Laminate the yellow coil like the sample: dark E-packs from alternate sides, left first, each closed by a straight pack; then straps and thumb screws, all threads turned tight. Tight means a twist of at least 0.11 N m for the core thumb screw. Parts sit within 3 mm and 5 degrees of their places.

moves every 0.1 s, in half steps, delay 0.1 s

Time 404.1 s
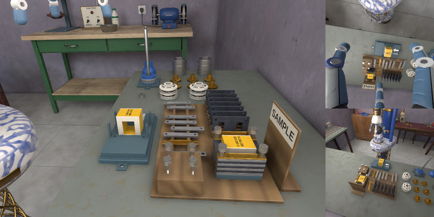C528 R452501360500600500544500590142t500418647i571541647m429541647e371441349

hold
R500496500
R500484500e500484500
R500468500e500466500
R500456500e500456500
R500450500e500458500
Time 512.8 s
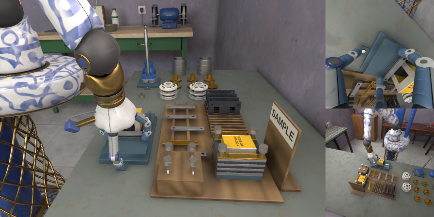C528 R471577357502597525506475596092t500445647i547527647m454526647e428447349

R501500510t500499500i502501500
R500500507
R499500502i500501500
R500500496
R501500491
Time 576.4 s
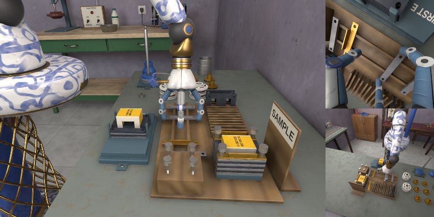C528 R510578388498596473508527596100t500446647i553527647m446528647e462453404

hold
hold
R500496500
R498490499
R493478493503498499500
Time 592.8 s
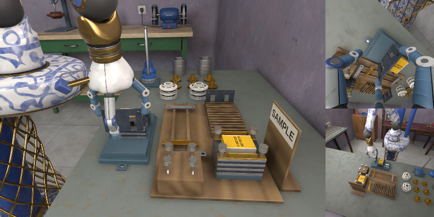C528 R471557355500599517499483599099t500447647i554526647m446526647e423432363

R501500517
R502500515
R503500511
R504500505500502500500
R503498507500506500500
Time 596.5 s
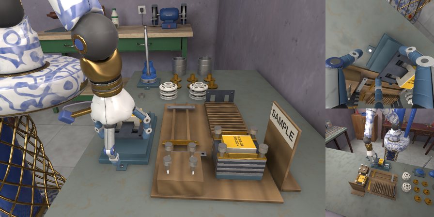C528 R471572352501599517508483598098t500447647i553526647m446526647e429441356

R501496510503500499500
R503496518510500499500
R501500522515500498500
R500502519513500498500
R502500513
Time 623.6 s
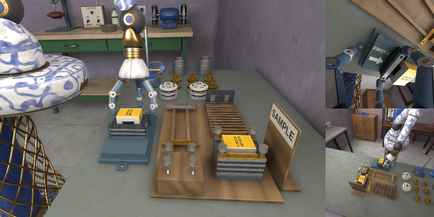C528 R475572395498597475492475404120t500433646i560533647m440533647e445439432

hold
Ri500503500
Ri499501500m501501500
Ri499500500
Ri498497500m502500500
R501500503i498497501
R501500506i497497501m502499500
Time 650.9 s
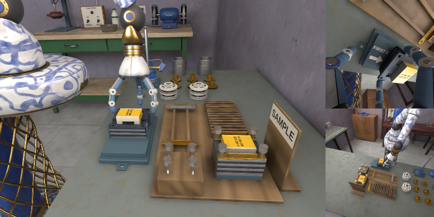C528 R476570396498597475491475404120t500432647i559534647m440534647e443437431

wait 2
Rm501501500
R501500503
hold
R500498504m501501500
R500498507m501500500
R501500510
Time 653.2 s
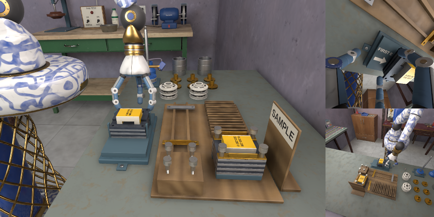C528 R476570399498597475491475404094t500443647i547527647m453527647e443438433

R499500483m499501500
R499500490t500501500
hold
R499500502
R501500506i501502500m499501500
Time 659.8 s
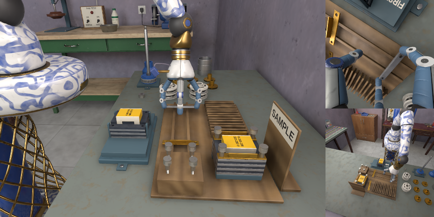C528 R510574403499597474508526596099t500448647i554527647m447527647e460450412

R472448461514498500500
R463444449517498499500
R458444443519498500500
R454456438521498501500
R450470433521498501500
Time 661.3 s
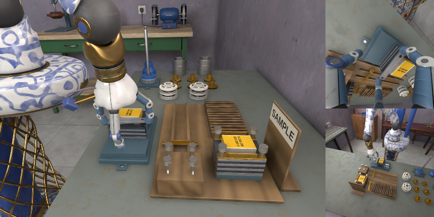C528 R472566355501597524502476597099t500448647i554527647m447527647e425439356

R494510491
hold
R500500500
hold
hold
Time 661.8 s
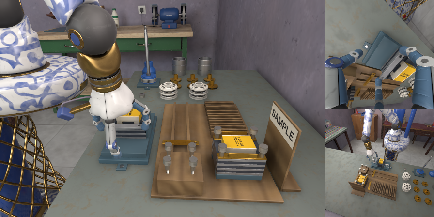C528 R471568354501597525502475597099t500448647i554527647m447527647e424441352

R500502507
R500506514
R502508515500502500500
R502508513
R504504509
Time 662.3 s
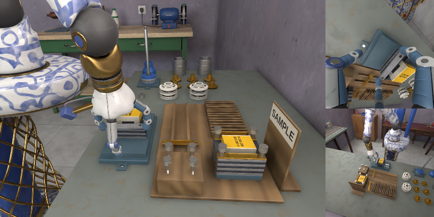C528 R471570357501597525503475597099t500448647i554527647m447527647e426442353

R504500505
R503500502500502500500
R501500503500504500500
R500498504500506500500
R499498506500508500500
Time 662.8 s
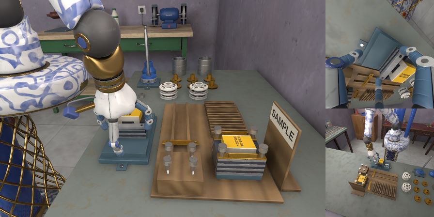C528 R472570358502597525506475597099t500448647i554527647m447527647e426442353

R497502505500506500500
R498506503
hold
hold
hold
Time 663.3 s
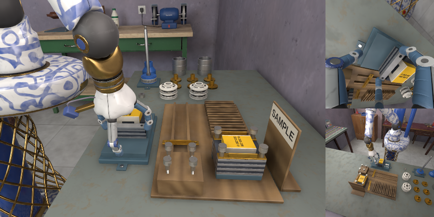C528 R472571359502597525508475596099t500448647i554526647m447527647e427442353

hold
hold
Rt500499500i490498501m510498501
Rt500493500i496502501m504502501
Rt500487500i503506500m497506500
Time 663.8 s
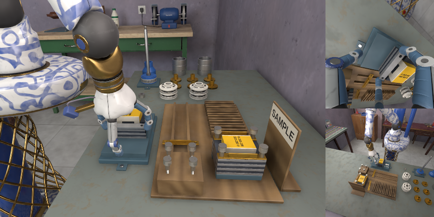C528 R471571359502597525508475596099t500447647i554526647m446527647e427442353

Rt500486499i505507499m495507499
Ri505508499m495507499
Ri505508499m495506499
Ri504508499m497505499
Rm498504499
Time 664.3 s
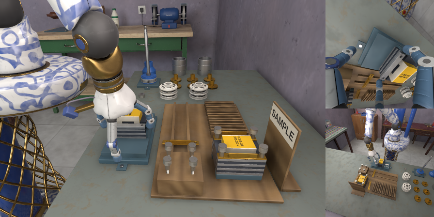C528 R471571359502597525508475596122t500432646i561534646m439534646e427442353

Ri500504500m500503500
Ri499501500m501501500
R499500497i498498501m502498501
Ri497496501
R499500497m502497501
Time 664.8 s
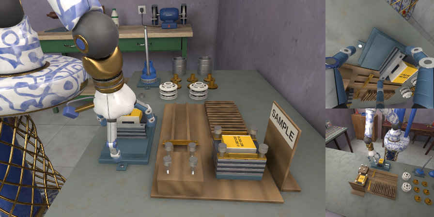C528 R471571358502597525508475596124t500432646i561537646m439536646e427442353

R500498496i497497500
R499500490i497497500m503498500
R499504483i497498500m502499500
R500504481t500504501i500500501m504498500
R500502486t500510500i502501500m508496500
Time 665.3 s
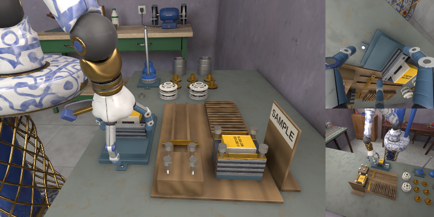C528 R471571355502597525508475596118t500433646i558533647m442533647e426443352

R500502493500502500500t500511500m509495500
R500502500t500499500i495498500m502499500
R500500504t500500501i488494501m505497501
R500500504t500498500i496498500m502499500
R500500504t500502500i496498500
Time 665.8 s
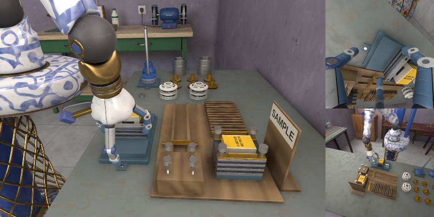C528 R471571355502597525509475596103t500439647i552530647m451529647e426443351

Rt500503499i497498499
Rt500503500i497498500
Rt500504500i497498500
Rt500502500i496498500m504497500
R501500503t500499500i499500500m501499500
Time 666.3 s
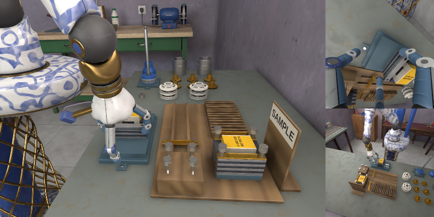C528 R471572355502597525509475596097t500443647i549528647m452528647e426443352

R502500508t500503500i495497500m505497500
R500500512t500501500i501500500m498501500
R502498513
R501498510
R500500507
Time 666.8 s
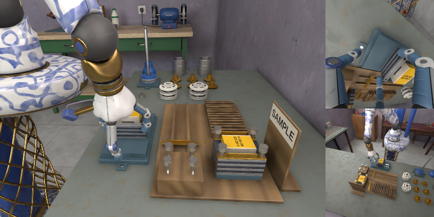C528 R471571358502597525509475596094t500444647i548527647m452527647e427443352

R499500502i501502500
R500500496
R501500491
R498500487
R499500490
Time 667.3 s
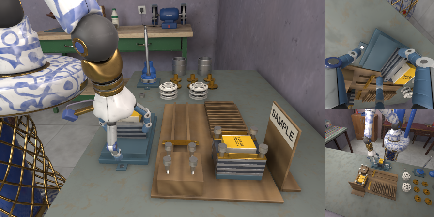C528 R471572357502597525509475596096t500444647i548528647m451528647e427443352

hold
hold
R498500499
hold
R500494500500506500500t500505500i496497500m504498500
R502482501497518501500
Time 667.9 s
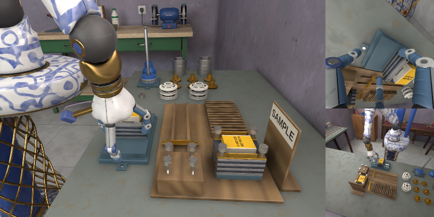C528 R471571356503597525511475596095t500445647i548528647m452527647e426443352

R503466502494540501500m504498500
R506450506491562504500t500504500i496498500m504498500
R508438510489576507500t500504500i496498500m504498500
R511432512488584509500t500504500i496498500m504498500
R515430514489586510500t500503500i495497500m505497500
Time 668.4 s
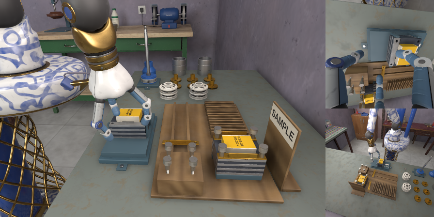C528 R473559357510599514558483580082t500452647i543525647m457525647e424432364

R517428515493586512500i498499500m502499500
R523432517495588516500t500503500i496498500m504498500
R530440516497588517500t500501500i501500500m499500500
R544456516498586515500t500499500i501500500m499500500
R558474517499588516500t500499500i501501500m499501500
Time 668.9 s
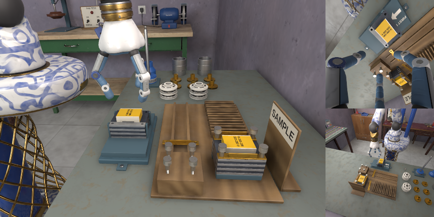C528 R481540361502600501600498503075t500455647i540523647m460523647e425423388

R563498516502588515500t500499500
R560522514505588515500
R554540512508588514500
R548556511510588511500
R542564508511588509500
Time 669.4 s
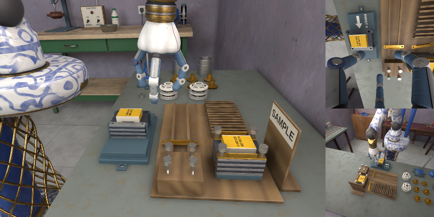C528 R496547365491599510568513428076t500454647i540523647m460523647e444435389

R542564505512588507500
R539562501514584504500
R538562500513578501500
R529552499510562499500
R517536499506540499500
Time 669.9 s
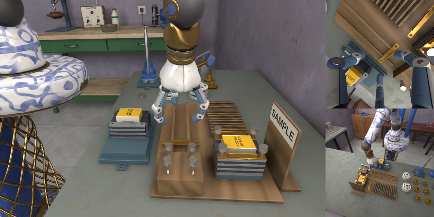C528 R506562367498597524506524403076t500454647i540523647m460523647e455447385

R507520497503520499500
R502508497501508498500
hold
hold
hold
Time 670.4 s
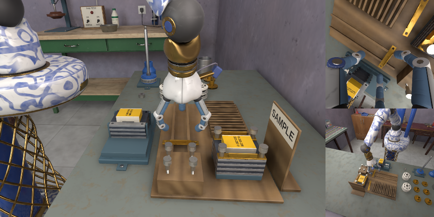C528 R508566366502597526492526404076t500454647i540523647m460523647e457450383

hold
R499512502
R497524501
R497538501500498500500
R497544501
R497534501
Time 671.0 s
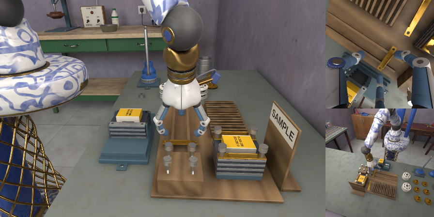C528 R508571366502596526493526404076t500454647i540523647m460523647e458453382

R497522501t500503500i498498500m502498500
Rt500508500i493496500m507496500
R500502500t500512500i490494500m510494500
Rt500503499i495497499m505497499
R500500500503500499500t500504499i494497498m506497498
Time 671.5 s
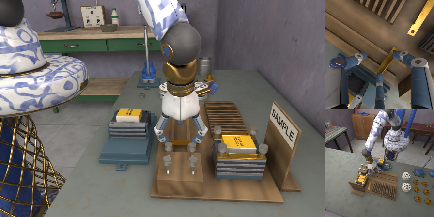C528 R507577367502596526493526404062t500462647i535519647m465519647e460456381

Rt500501499
R499498497
Ri495498499
hold
hold
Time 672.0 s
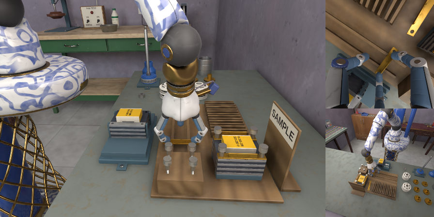C528 R507577366502596527493527404060t500464646i534518646m466518646e460456380

hold
hold
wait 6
R499496502
R499490502
R496474500
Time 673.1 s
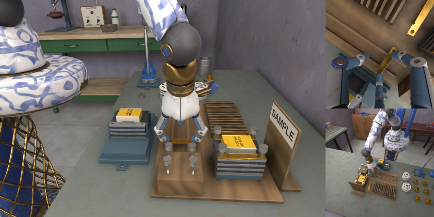C528 R507576367502596527493527404060t500464646i534518646m466518646e459456380

R490458501
R478444501
R466438502
R446444504
R429458505
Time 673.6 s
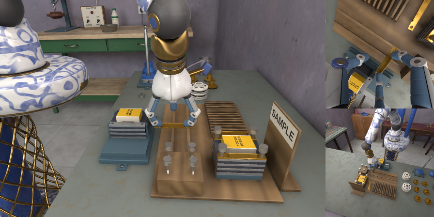C528 R501563367503596527493527404060t500464646i534518646m466518646e453446382

R411478506
R404494506
R414504505
R429508505501500503500
R450510504
